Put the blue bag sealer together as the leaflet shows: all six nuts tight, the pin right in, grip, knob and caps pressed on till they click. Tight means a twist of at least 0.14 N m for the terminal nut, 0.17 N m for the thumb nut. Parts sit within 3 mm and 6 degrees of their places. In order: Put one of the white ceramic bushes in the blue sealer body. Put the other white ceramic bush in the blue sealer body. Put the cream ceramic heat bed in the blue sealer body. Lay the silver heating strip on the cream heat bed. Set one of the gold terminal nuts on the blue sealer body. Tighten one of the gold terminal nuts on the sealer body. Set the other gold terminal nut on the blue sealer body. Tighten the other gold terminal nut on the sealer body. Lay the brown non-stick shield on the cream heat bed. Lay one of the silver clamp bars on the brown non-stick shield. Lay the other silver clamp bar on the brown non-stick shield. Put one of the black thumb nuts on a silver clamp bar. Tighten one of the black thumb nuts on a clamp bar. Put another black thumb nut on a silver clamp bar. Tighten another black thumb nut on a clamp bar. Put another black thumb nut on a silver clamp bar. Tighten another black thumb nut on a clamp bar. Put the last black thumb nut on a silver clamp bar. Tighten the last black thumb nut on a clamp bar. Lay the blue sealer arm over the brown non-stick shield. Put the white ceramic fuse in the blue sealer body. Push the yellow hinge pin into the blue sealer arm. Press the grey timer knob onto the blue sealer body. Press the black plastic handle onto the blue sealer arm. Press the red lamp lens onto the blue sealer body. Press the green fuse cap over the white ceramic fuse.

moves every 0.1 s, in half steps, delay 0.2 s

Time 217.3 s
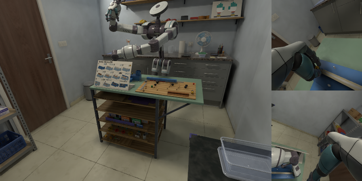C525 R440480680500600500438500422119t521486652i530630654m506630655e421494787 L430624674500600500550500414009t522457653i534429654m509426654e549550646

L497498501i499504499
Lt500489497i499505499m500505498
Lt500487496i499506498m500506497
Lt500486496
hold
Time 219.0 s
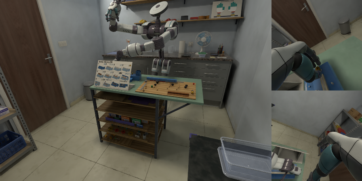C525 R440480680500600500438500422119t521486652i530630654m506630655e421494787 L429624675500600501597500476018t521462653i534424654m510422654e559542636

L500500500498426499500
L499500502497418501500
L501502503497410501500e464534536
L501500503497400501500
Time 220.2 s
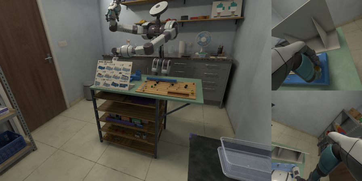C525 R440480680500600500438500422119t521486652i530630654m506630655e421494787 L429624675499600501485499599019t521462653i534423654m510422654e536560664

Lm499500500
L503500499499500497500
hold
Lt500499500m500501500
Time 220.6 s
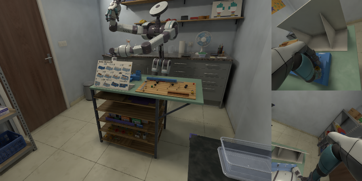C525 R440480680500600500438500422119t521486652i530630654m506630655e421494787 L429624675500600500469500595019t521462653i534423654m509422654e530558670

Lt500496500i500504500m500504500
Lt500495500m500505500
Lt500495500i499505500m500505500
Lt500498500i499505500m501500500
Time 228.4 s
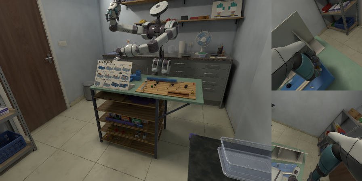C525 R440480680500600500438500422119t521486652i530630654m506630655e421494787 L430624675501600499561500579008t521456653i534428654m509427654e547552649

L497506496504584500500
L497504496504572502500e528472474
L498504499504564502500
L498504499503558499500
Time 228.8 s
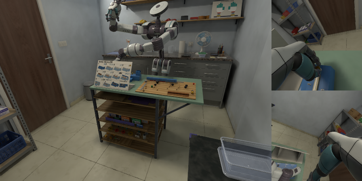C525 R440480680500600500438500422119t521486652i530630654m506630655e421494787 L430624674501600499597499525009t522457653i533427654m509428653e557545638

L498504499503556499500
L497504501503554499500
L497504501503554499500
L499504502503554499500
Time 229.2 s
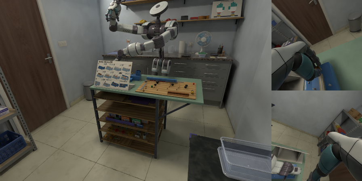C525 R440480680500600500438500422119t521486652i530630654m506630655e421494787 L430624674500600499598499482009t522457653i533427654m509428653e559540635

L499504502503556499500
L499504502503560499500
L499502502503564499500
L499502502503566499500e456526541
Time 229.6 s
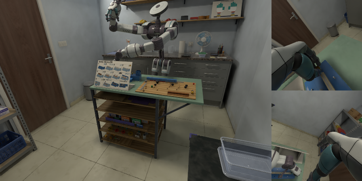C525 R440480680500600500438500422119t521486652i530630654m506630655e421494787 L430624674500600499583499444008t522456653i533427654m509428654e558544637

L499502502501558498500
L499502502501534498500
L501502503501512498500t500487496i499507498m500503499
hold
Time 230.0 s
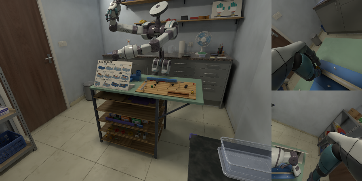C525 R440480680500600500438500422119t521486652i530630654m506630655e421494787 L429624674499600500552500415008t522456653i533427654m509428653e550550645

hold
L501502503501482498500t501491498i499505499m500503499
L500500504501464498500t501498500i500501500m500501500
L500500504500448500500t501500500i500499500m500500499e537482465
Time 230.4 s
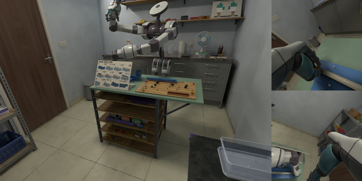C525 R440480680500600500438500422119t521486652i530630654m506630655e421494787 L430624674499600500551500414008t521456653i534427655m509428654e549550646

L501500503500438500500t501500500m500499500
L501500503502436501500t501500499i500498500
L499502502501440503500i500498500m500499500
L499502502501442503500t501503500i500496500m500497500e518476482
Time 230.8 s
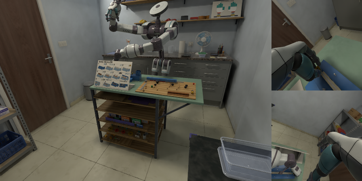C525 R440480680500600500438500422119t521486652i530630654m506630655e421494787 L430623674501600499580499440011t521458653i534426655m509426654e556546640

L499502502502442501500t501503500i500497500e520514492
L497502501500440500500m500498500e522556504
L497502501500436500500e517568511
L498498499499432502500m500499500
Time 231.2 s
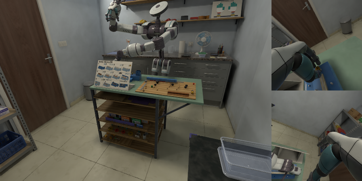C525 R440480680500600500438500422119t521486652i530630654m506630655e421494787 L430624675501600500598499479017t521461653i534423655m509423654e560543636

L500500500497424501500
L499500502497414501500
L497500505497404501500e457536546
L498500504497398501500
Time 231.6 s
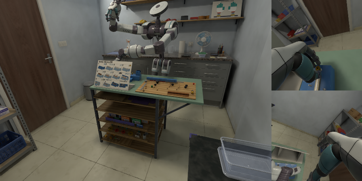C525 R440480680500600500438500422119t521486652i530630654m506630655e421494787 L430624674501600501595499531019t522461653i534423655m509422654e562554638

L498498504496396500500e428526569
L500504504496394498500e416512577
L498502504496394498500e410500583
L496502503497396496500e408482582
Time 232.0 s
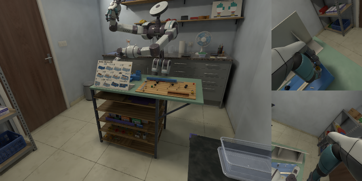C525 R440480680500600500438500422119t521486652i530630654m506630655e421494787 L430624675499600502550499587019t522461653i534423655m509422654e552562649

L497502501497408496500e415468574
L498498499495424496500e431466564
L498496499496454498500
hold
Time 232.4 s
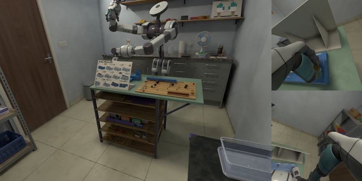C525 R440480680500600500438500422119t521486652i530630654m506630655e421494787 L429625675499600501482499598019t522461653i534423655m509422654e535559665

hold
L503500499499500497500
hold
Li500502500m500501500
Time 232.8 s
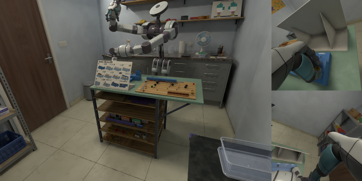C525 R440480680500600500438500422119t521486652i530630654m506630655e421494787 L429624675499600500469500595019t522461653i534423655m509422654e530557670

Lt500497500i500505500m500505500
Li500505500
L500500500t500497501i500503500m500505500
Lt500497501i500500499m500499500
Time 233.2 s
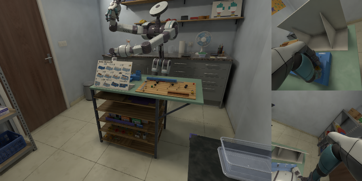C525 R440480680500600500438500422119t521486652i530630654m506630655e421494787 L429624675500600500469500595015t522460653i534425655m509425654e530557670

Lt500499499i499503499m500501499
Lt500494497i499506498m500504498
Lt501490496i499508498m499507497
L500500500500502500500t501488497i499508498
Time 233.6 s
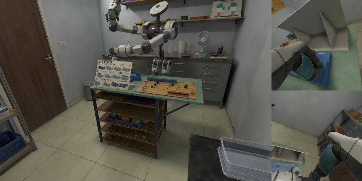C525 R440480680500600500438500422119t521486652i530630654m506630655e421494787 L429624675500600500469500595012t522458653i534426655m509426654e529557670

L501500503500514500500t501489497e508492484
L501500503500532500500
L502502501500552500500i498508497m500506498
L503502499502570501500e549482433
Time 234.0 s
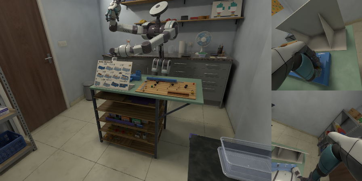C525 R440480680500600500438500422119t521486652i530630654m506630655e421494787 L429624675500600499480501598008t522456652i534428655m508428654e531556667

L503502499502584501500
L503502499502592501500e566472421
L501504498503600499500
L501504498503604499500e575468425
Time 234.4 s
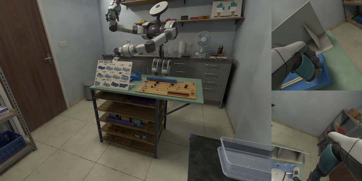C525 R440480680500600500438500422119t521486652i530630654m506630655e421494787 L429624675500600499529501596008t522456652i534428654m508428654e539552656

L501504498504602502500
L499504497504596502500e559470449
L499506497504586500500
L499504497504574500500t500489496i499506498m500505498
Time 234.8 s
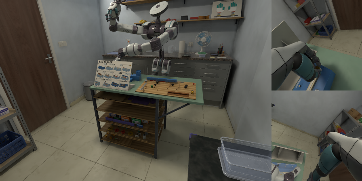C525 R440480680500600500438500422119t521486652i530630654m506630655e421494787 L430624675501600499586500551008t522457652i534429654m508428654e553546642

L499504497504564502500e518476482
L499504497504558502500
L499504497502556501500
L499502497503554499500e493486501
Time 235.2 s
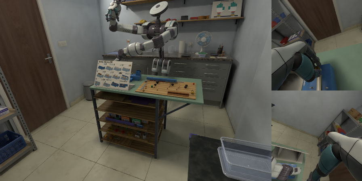C525 R440480680500600500438500422119t521486652i530630654m506630655e421494787 L430624675500600499600500501008t522457652i534429654m508429654e558539636

L500502500503552499500
L500502500502552501500
L500502500502554501500e497566519
L500502500501560498500e489582532
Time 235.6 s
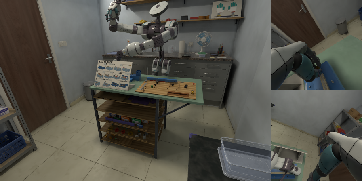C525 R440480680500600500438500422119t521486652i530630654m506630655e421494787 L430624675500600499593500462008t522457652i534429654m509429654e557537636

L500502500501564498500
L500504500501566498500
L500504500501558498500
L500502500501534498500t498489497
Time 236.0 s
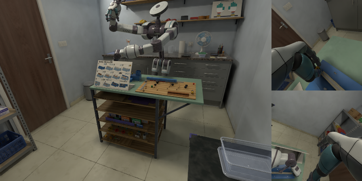C525 R440480680500600500438500422119t521486652i530630654m506630655e421494787 L430624674499600499567500426007t522457652i534429654m508429654e555550641

hold
hold
hold
L502504501500482500500t499493498i499504499m500502499
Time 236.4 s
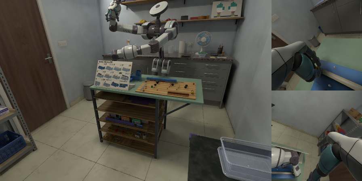C525 R440480680500600500438500422119t521486652i530630654m506630655e421494787 L429624674499600500550500413007t522457652i534429654m508429654e549552647

L501504503500462500500t500499500i500501500m500501500e535492470
L501504503499446502500t500501500i500499500m500499500
L501504503498438504500
L502504501500436504500t501500500i500498500m500499500
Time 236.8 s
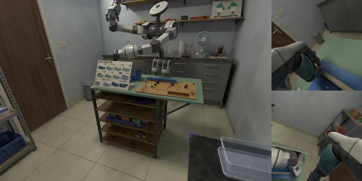C525 R440480680500600500438500422119t521486652i530630654m506630655e421494787 L430624674500600499565499424009t522458652i534429654m508428654e552551644

L500504500500440504500t501500500i500498500m500499500e530480475
L500504500498442504500t501501500i500497500m500499500e527510486
L499502502498440504500t501501499i500498500m500499499e527546500
L499502502498434504500e523570511
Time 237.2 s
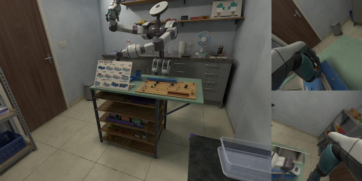C525 R440480680500600500438500422119t521486652i530630654m506630655e421494787 L430625674499600498592500460013t522460653i534426654m508426654e560547637

L498498499496430503500
L498498499494426504500
L496496503494416504500t500499500
L497500505495404502500m500499501
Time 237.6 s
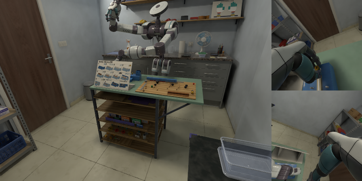C525 R440480680500600500438500422119t521486652i530630654m506630655e421494787 L430625674500600497600501507015t522461652i534425654m508425653e564557639

L497500505493394501500i500499500e433538568
L497500505489390499500e412516579
L496500505490388497500m500499500e395484582
L496498503491388496500e387464589
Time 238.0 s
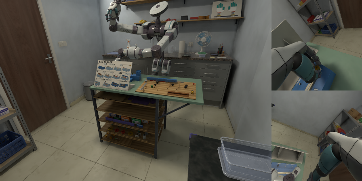C525 R440480680500600500438500422119t521486652i530630654m506630655e421494787 L430625675502600495571502571015t523460652i534424654m508424654e556566648

L496498500492394494500e393458590
L496498500494408495500e406456587
L496498498495434496500e432462565
L499494497495468496500
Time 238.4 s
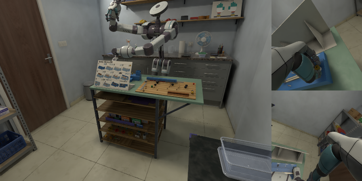C525 R440480680500600500438500422119t521486652i530630654m506630655e421494787 L429626675509600497501503600016t523460652i534423654m508423654e535562666

hold
hold
hold
hold
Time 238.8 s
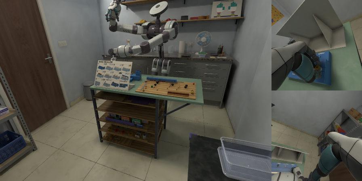C525 R440480680500600500438500422119t521486652i530630654m506630655e421494787 L429625675512599497479505598016t523460652i534423655m508423654e527557674

hold
L498502499
hold
hold
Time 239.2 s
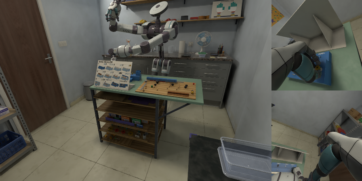C525 R440480680500600500438500422119t521486652i530630654m506630655e421494787 L429625675512599497479506598016t523460652i534423655m508423654e527557674

Lt499501501i500499500
Lm500499500
Lt499502501i500501500m501501500
Lt499498500i500505500m501504500
Lt500496500
Li499502500m500505500
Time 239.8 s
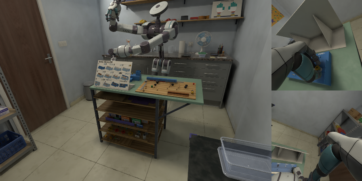C525 R440480680500600500438500422119t521486652i530630654m506630655e421494787 L429625675512599497479506598017t522461653i534424654m509424654e526557675

Lt500500501i499499500m500499500
Lt501491497i499506498m499505498
Lt502480493i498512496m499510495
Lt502480493i498512496
Lt502481493i498512496m499510495
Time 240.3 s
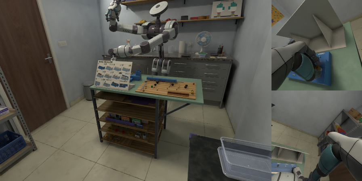C525 R440480680500600500438500422119t521486652i530630654m506630655e421494787 L429625675512599497479506598011t522458653i534426655m509427654e526557674

L502502501501512503500t502480493m499510496
L501504503502528501500
L502502501500544500500t501480493m500511496e529490454
L502502501500558500500t501477491i497513495m499512495
L502502501502568501500t501474489i497515494m499513494
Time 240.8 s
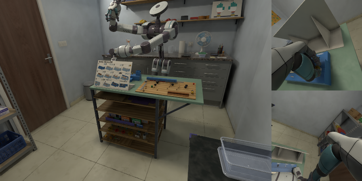C525 R440480680500600500438500422119t521486652i530630654m506630655e421494787 L429625675511599496489505599008t522456652i534428654m508428654e529557671

L502504501503574499500t501473489e560506432
L500504500503572499500i496516494
L498504499502562501500t499475490
L498502499502538501500
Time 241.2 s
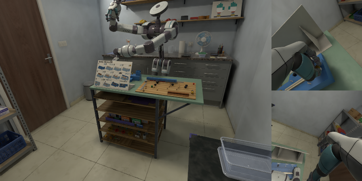C525 R440480680500600500438500422119t521486652i530630654m506630655e421494787 L430625675509599491536506593005t524455652i535428654m507431653e538555658

Lt498475490m501509496
L496504500502504501500
hold
L496504500t496475490m500508496
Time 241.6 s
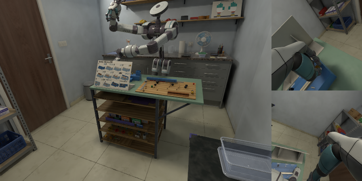C525 R441480680500600500438500422119t521486652i530630654m506630655e421494787 L430625675505599489561505579005t525455652i534427655m507432653e545554651

L496504500500502500500
L496504500500516500500
L497504501500530500500t495475489
L497504501500538500500
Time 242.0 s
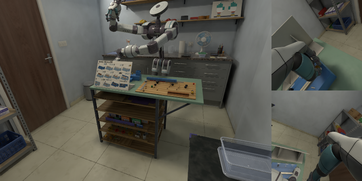C525 R440480680500600500438500422119t521486652i530630654m506630655e421494787 L430625675505599489562506578005t525455652i534427655m508432653e546554650

L498504499501538498500
L496504500503526499500
L496504500502510501500t494475489e508492493
hold
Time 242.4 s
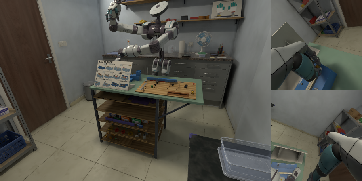C525 R441480680500600500438500422119t521486652i530630654m506630655e421494787 L430625675503599488579506561005t525455652i534427655m508432653e551553645

hold
L496506500501516498500t493475490m501507497
L496504500501532498500
L497506501500538500500
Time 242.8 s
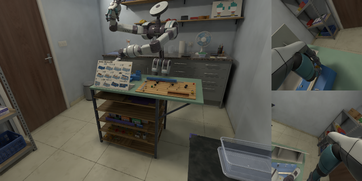C525 R440480680500600500438500422119t521486652i530630654m506630655e421494787 L430625675502599488581506558005t525455652i534427655m508432653e552552644

L497506501502536501500
L497506501502524501500t493474489m500507497
hold
hold
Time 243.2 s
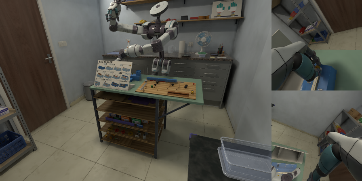C525 R441480680500600500438500422119t521486652i530630654m506630655e421494787 L430625675499599488593506537006t524456652i534428655m508432653e557550640

hold
L496504503501518498500t505477491i496517493e502486492
L498504504501534498500t516481494i497517494m500510495
L503506504501540498500
